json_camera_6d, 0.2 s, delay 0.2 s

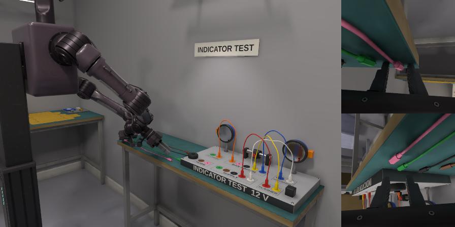R -12 202 1280, 76 65 -3, 21 -20 96, 27. L -300 175 1583, -32 44 84, -92 7 -38, 29. Base. Camera 1316, 1 -98 -21
{"right": {"position": [-0.012, 0.202, 1.280], "rotation": [-0.612, 0.736, 0.289, 0.209, -0.202, 0.957], "gripper": 0.027}, "left": {"position": [-0.300, 0.175, 1.583], "rotation": [0.226, 0.896, -0.383, -0.921, 0.069, -0.383], "gripper": 0.029}, "base": [0.000, 0.000, 0.000]}

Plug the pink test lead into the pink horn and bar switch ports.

{"right": {"position": [-0.011, 0.202, 1.280], "rotation": [-0.613, 0.736, 0.288, 0.208, -0.201, 0.957], "gripper": 0.027}, "left": {"position": [-0.300, 0.179, 1.584], "rotation": [0.232, 0.890, -0.393, -0.920, 0.069, -0.387], "gripper": 0.003}, "base": [0.000, 0.000, 0.000]}
